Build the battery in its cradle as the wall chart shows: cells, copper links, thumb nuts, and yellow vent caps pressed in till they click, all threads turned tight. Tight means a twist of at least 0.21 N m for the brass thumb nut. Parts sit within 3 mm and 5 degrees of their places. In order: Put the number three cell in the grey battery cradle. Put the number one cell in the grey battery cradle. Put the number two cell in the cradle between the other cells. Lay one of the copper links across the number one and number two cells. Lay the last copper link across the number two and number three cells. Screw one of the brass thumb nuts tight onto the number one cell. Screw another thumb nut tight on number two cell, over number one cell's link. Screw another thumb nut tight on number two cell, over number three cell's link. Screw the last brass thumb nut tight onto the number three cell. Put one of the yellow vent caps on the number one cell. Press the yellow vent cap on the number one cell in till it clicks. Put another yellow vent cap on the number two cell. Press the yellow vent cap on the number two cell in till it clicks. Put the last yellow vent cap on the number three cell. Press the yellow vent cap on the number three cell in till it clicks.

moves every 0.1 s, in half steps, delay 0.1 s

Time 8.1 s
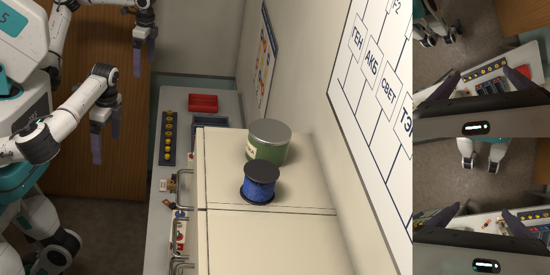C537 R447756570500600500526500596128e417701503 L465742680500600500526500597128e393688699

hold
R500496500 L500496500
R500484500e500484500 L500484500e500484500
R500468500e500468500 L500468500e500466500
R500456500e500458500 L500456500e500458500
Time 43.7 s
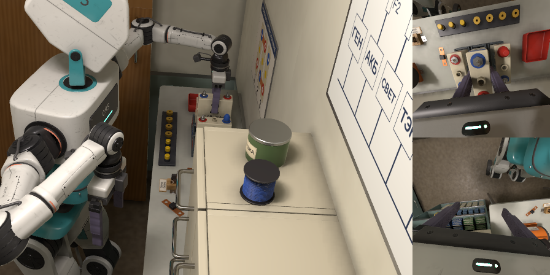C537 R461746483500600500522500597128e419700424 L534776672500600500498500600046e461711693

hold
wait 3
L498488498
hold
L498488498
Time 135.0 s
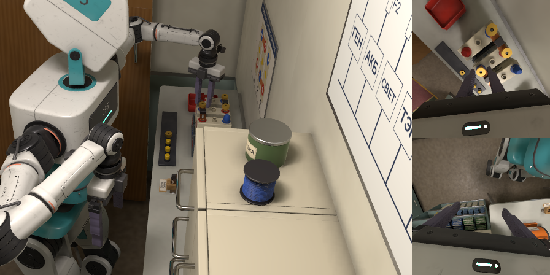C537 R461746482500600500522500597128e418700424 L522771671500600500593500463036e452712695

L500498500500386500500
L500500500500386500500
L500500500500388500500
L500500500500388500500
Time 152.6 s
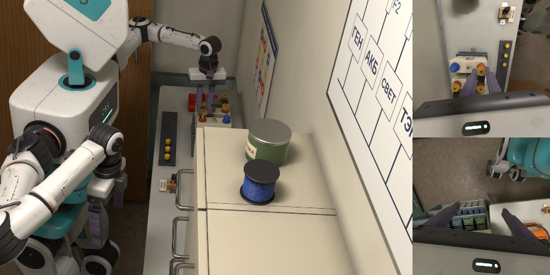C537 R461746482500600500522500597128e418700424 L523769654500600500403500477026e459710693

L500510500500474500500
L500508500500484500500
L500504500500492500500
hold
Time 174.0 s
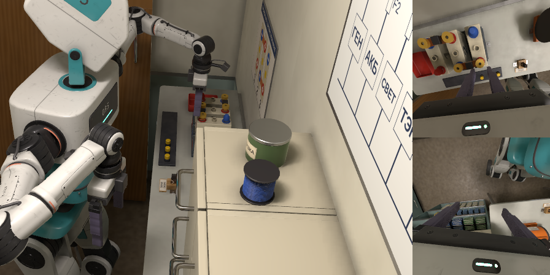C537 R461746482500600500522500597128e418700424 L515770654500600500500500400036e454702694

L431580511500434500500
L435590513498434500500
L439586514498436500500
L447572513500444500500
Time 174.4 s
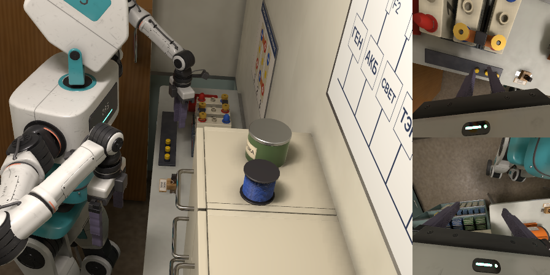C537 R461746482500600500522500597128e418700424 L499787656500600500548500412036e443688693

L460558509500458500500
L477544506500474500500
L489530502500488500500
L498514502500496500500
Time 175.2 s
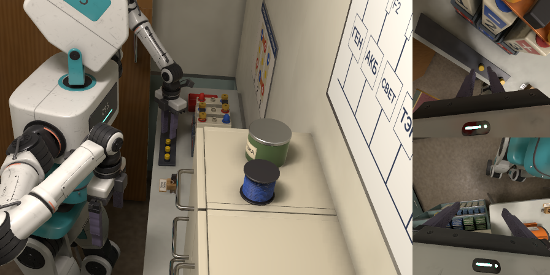C537 R461746482500600500522500597128e418700424 L492801658500600500571500430036e443687692

L498546500
L500532500500500500464
L500518500
hold
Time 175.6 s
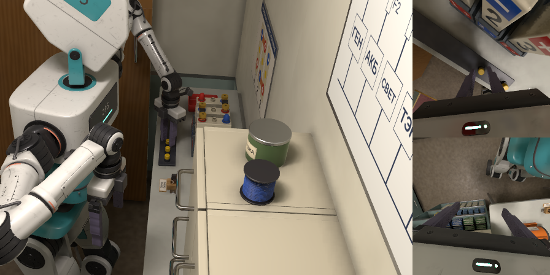C537 R461746482500600500522500597128e418700424 L491810658500600500571500429036e448692693

hold
hold
hold
L500494500
L502472500500498500500
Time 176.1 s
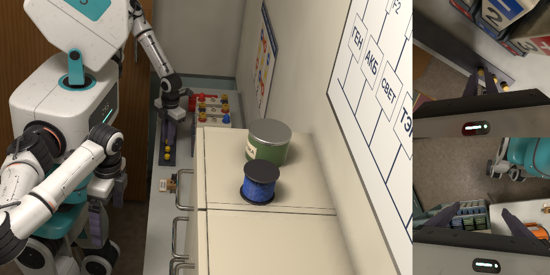C537 R461746482500600500522500597128e418700424 L491810658500600500571500429017e448693694

L505448505500492500500
L517426521500472500500e461466493
L526412535500450500500
L533410542500438502500
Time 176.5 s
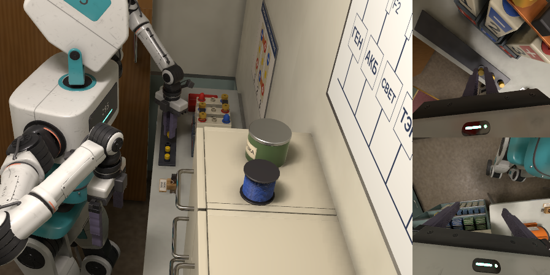C537 R461746482500600500522500597128e418700424 L493799660500600500578500437017e442687692

L537412545500436502500
L541414546500434500500
L544416548500432500500
L555424548500432500500
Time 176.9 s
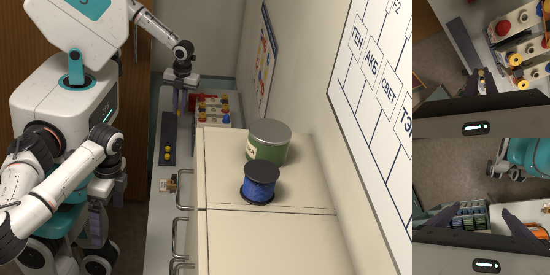C537 R461746482500600500522500597128e418700424 L501779670500600500598500481017e436682691

L565436548502432500500
L577454548502432500500
L586470545500432500500
L584486543500438500500
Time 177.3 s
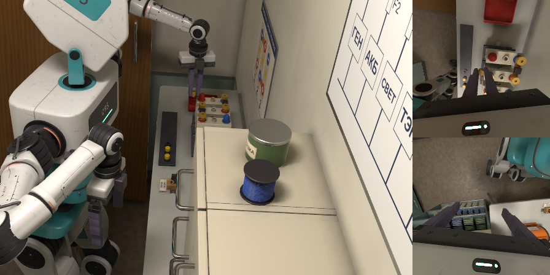C537 R461746482500600500522500597128e418700424 L515765680500600500594500533017e442684692

L574502539502448498500
L552520529502462498500
L531532520502478498500
L516534511502490498500
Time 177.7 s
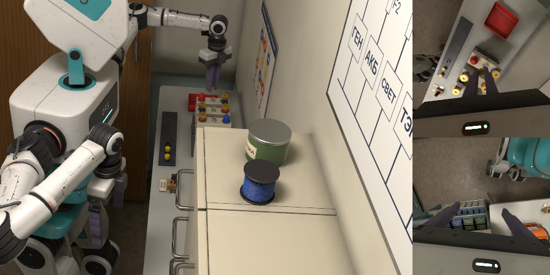C537 R461746482500600500522500597128e418700424 L531765688500600499574501568017e456699693

L506530503
L500518500
hold
hold
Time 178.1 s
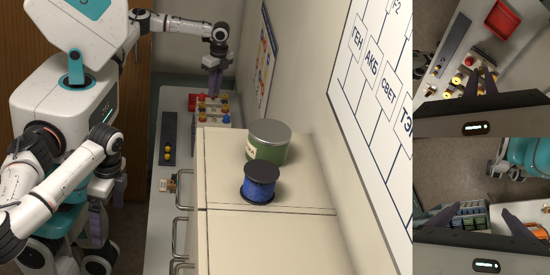C537 R461746482500600500522500597128e418700424 L533771689500600500570500571017e458702693

L500502498
L501504496
L501506496500506500500
L500508498500512500500
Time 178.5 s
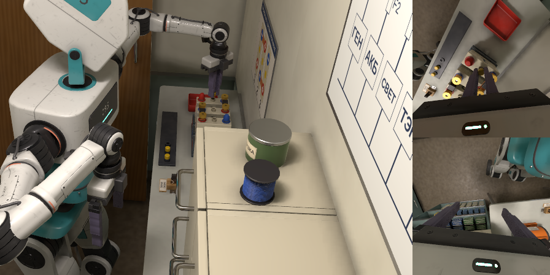C537 R461746482500600500522500597128e418700424 L533771689500600500570500571017e458702693

L500508500500522500500
L500506500500532500500
L500506500500536500500
L500506500500536500500
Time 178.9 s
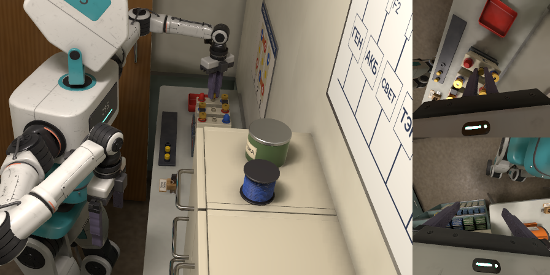C537 R461746482500600500522500597128e418700424 L533773689500600500581500558017e458702693

L500504500500534500500
L500502500500530500500
L500502500500518500500
hold
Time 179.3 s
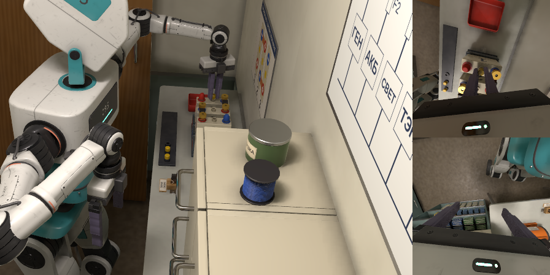C537 R461746482500600500522500597128e418700424 L533774689500600500594500535017e458703693

hold
L500500500500500500510
hold
hold
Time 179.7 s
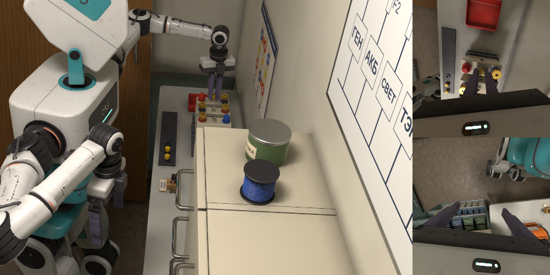C537 R461746482500600500522500597128e418700424 L533774689500600500594500533018e458703693

hold
L500498500
L500484500
L500474500
L500480500
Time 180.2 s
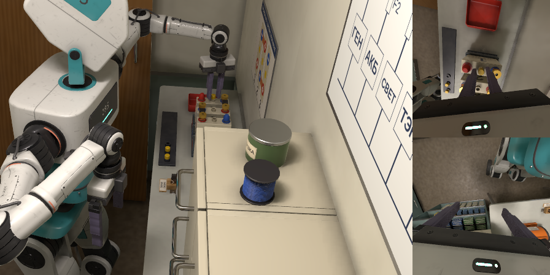C537 R461746482500600500522500597128e418700424 L533772689500600500594500533027e458703693

hold
hold
L500500500500500500473
hold
hold
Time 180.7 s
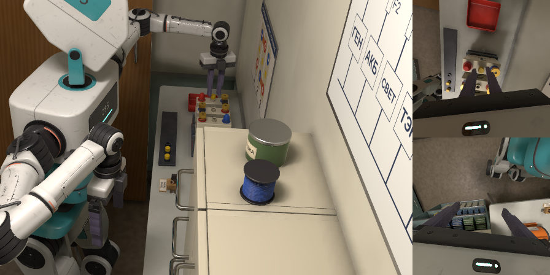C537 R461746482500600500522500597128e418700424 L533770689500600500594500533027e458703693

hold
hold
hold
hold
L500504500
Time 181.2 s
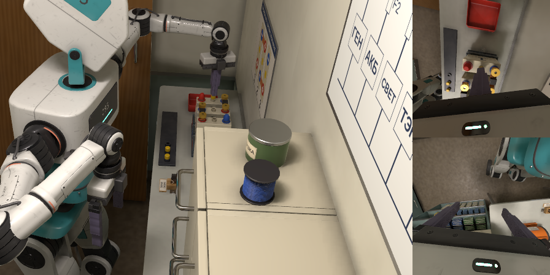C537 R461746482500600500522500597128e418700424 L533770689500600500594500533000e458703693

L500508500
L500512500
L500520500
L500526500
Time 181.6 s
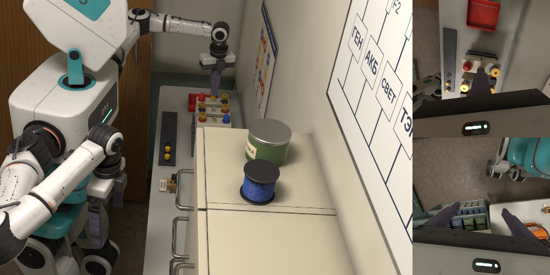C537 R461746482500600500522500597128e418700424 L533770689501600500594499533000e458703693

L500530502
L500530502
hold
hold
L500508500
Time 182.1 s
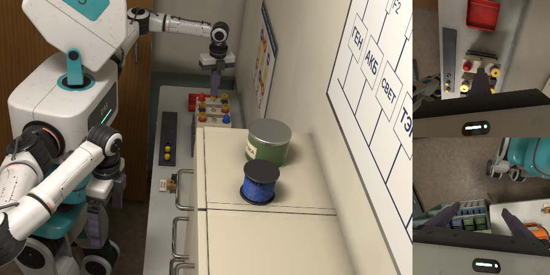C537 R461746482500600500522500597128e418700424 L533771689501600500594499533000e458702693

L496486497500500502534
L477472482500498502500
L452466463500496500500
L429476443500494498500
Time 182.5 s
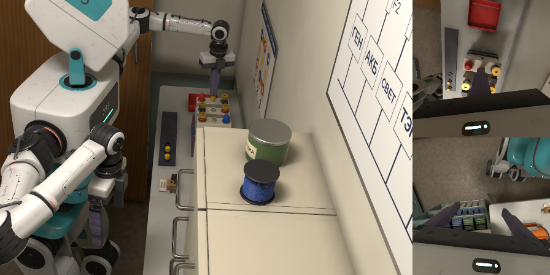C537 R462746483500600500522500597128e418700424 L531768687500600500594500534000e456699693

L411490430500490500500
L406510423498488502500
L414532420498490502500
L428558421498490502500
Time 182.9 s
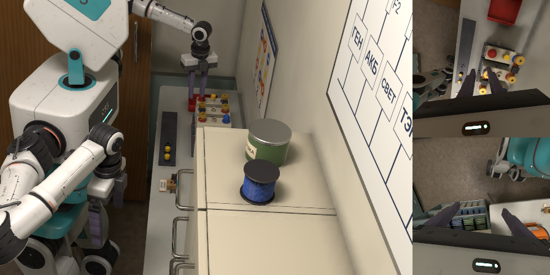C537 R461746482500600500522500597128e418700424 L513766673500600501592499540034e442681691

L442578425498490502500
L449588428500490502500
L455590433500492500500
L463584443498494500500
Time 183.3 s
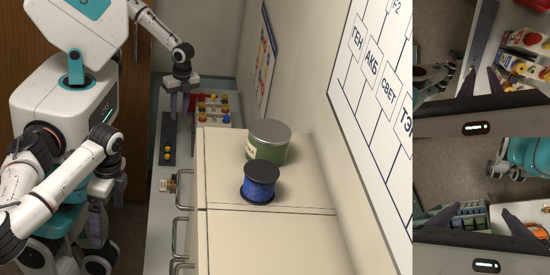C537 R461746482500600500522500597128e418700424 L499782656500600501588500547034e441680690

L471572456498496500500
L482556475
L492538488
L499520496500498500500
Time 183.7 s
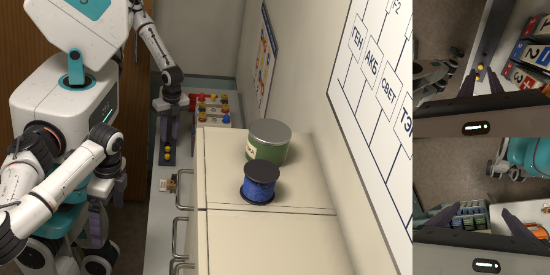C537 R461746482500600500522500597128e418700424 L492798646500600500587500550034e450689692

hold
hold
hold
L500524502
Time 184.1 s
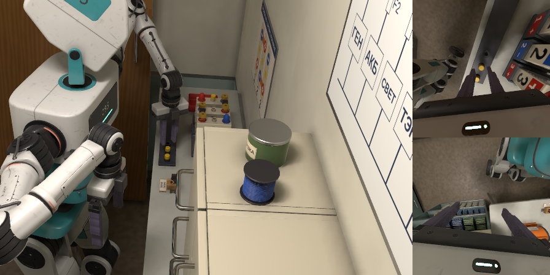C537 R461746482500600500522500597128e418700424 L492800646500600500586500550034e451691693

L502546502
L500546500
L500534500500500500466
L500518500
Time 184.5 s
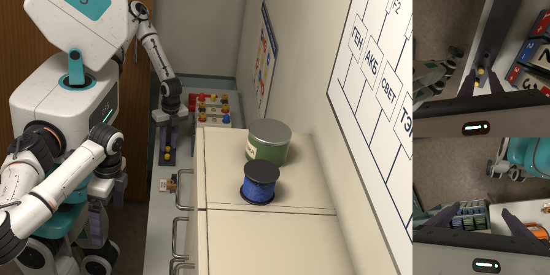C537 R461746482500600500522500597128e418700424 L492809646500600500586500550034e454696693

L500506500
hold
hold
hold
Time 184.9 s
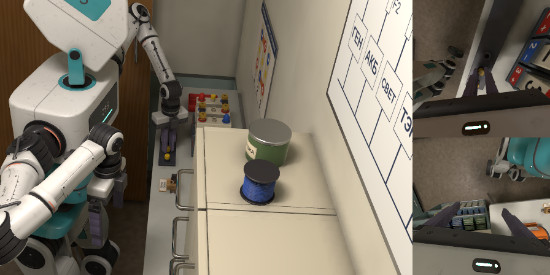C537 R461746482500600500522500597128e418700424 L492810646500600500586500550017e455698694

L500494500
L502470502
L507442505500494500500
L521420518500478500500
L537404531500464500500
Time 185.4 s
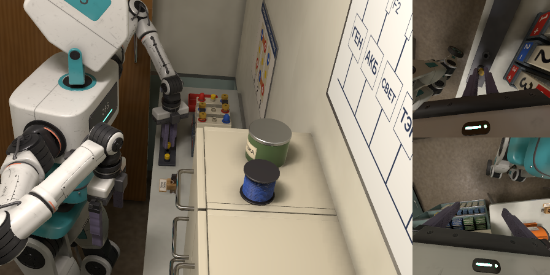C537 R461746482500600500522500597128e418700424 L493803647500600500585500552017e452693693

L549400535500456502500
L553402535500452502500
L558404538500448500500
L564410539500446500500
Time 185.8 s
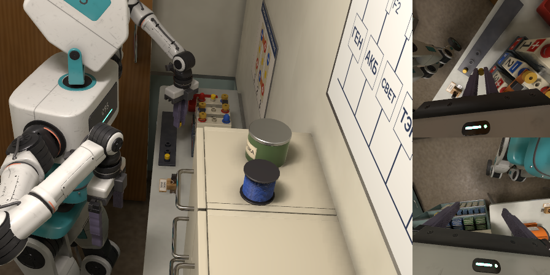C537 R461746482500600500522500597128e418700424 L503782654500600500565500576017e445684691

L574424541500444500500
L584442543500444500500
L580468542500450500500
L572490539502460500500e552552503
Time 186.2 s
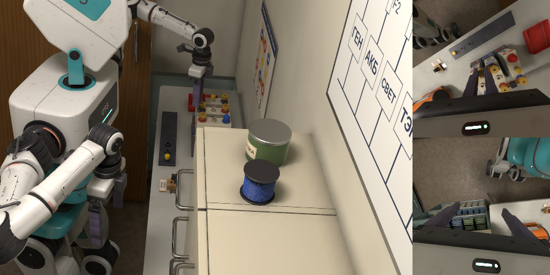C537 R461746482500600500522500597128e418700424 L519764663500600500528500596017e450688692

L561506535502468498500e547552500
L544524528500476498500
L530534517500484498500
L515536509
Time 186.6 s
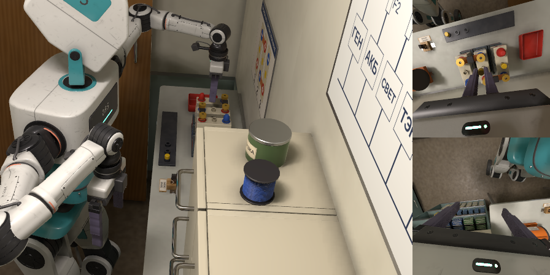C537 R461746482500600500522500597128e418700424 L531765670499600499503501600017e460698692

L504526501
L500512498
hold
hold
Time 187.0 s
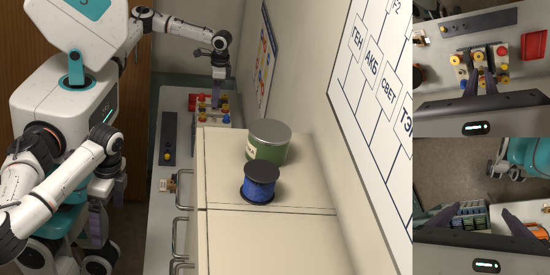C537 R461746482500600500522500597128e418700424 L533771671500600500500500600017e461700692

L500504500
L500506500
L500508500500504500500
L500508500500512500500
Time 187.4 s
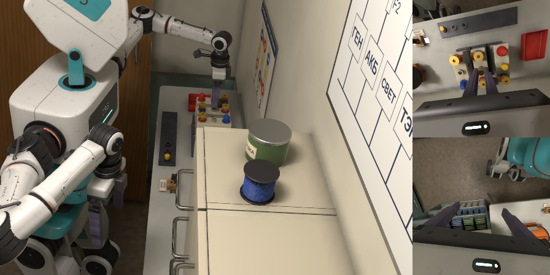C537 R461746482500600500522500597128e418700424 L533771671500600500500500600017e461700692

L500508500500524500500
L502506500500532500500
L500506500500536500500
L500506500500536500500
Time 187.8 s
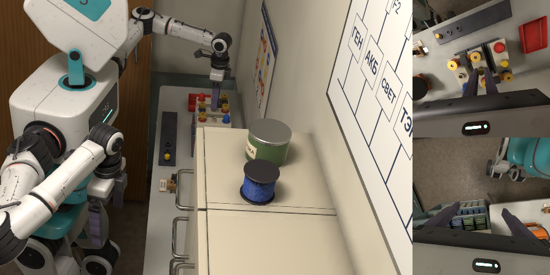C537 R461746482500600500522500597128e418700424 L533773671500600500520500598017e461701692

L500506500500534500500
L500504500500530500500
L500502500500518500500
hold
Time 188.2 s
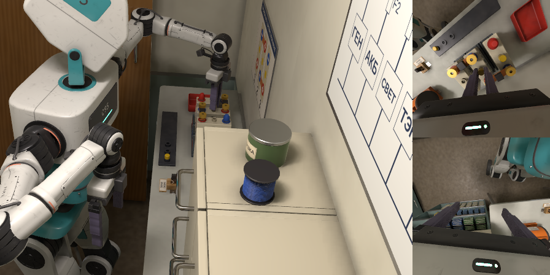C537 R461746482500600500522500597128e418700424 L533774671500600500543500590017e461702692

hold
L500502500500498500510
hold
L500502500500500500500
hold
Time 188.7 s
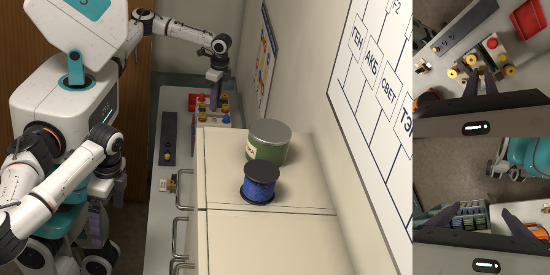C537 R461746482500600500522500597128e418700424 L533774671500600500543500590017e461702692

L500498500
L500484500
L500472500
L500480500
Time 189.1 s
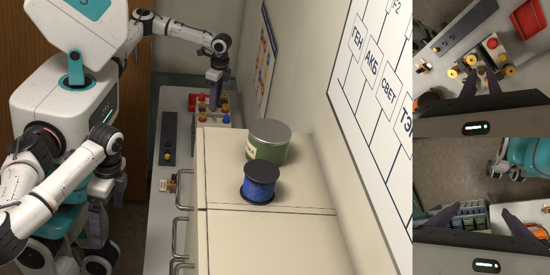C537 R461746482500600500522500597128e418700424 L533773671500600500543500590027e461701692

L500494500
hold
L500500500500500500473
hold
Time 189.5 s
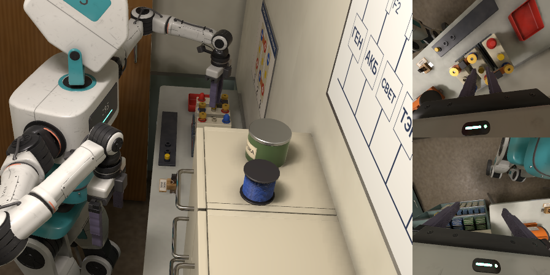C537 R461746482500600500522500597128e418700424 L533770671500600500543500590027e461700692

hold
L500500500
hold
hold
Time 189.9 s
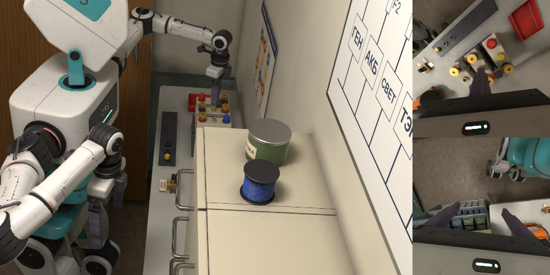C537 R461746482500600500522500597128e418700424 L533770671500600500543500590000e461701692

L500502500
L500506500
L500510500
L500516500
L500524500
L500530500
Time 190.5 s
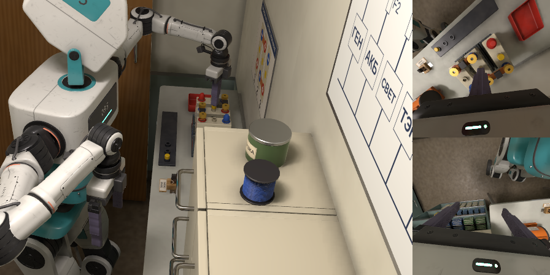C537 R461746482500600500522500597128e418700424 L533770671501600500543499590000e461701692

L500534500
hold
hold
L500510500
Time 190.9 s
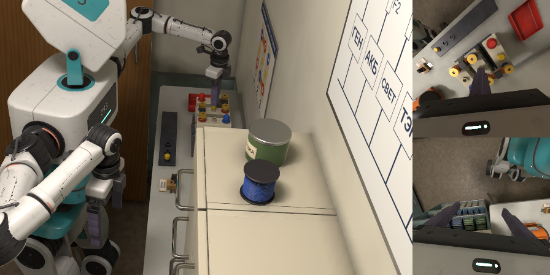C537 R461746482500600500522500597128e418700424 L533771671501600501543499590000e461700692

L496490499498500502534
L484476487500498500500e489492502
L470466475500494498500e475464502
L450474463500492500500e464444500
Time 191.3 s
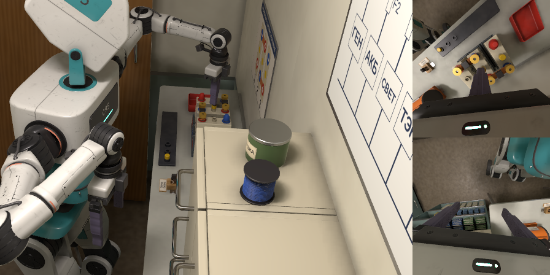C537 R461746482500600500522500597128e418700424 L531767669500600500542500591000e460700692

L427492451500488502500
L412512442500486502500
L411534438498486500500
L422556436498488500500
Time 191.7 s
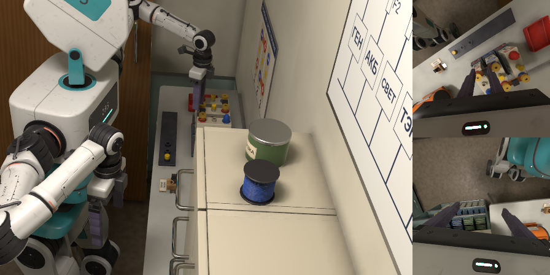C537 R461746482500600500522500597128e418700424 L515767658500600501534499594034e450687692

L434572438500492502500
L443582440500494502500
L448584438498496502500
L453578441498496502500
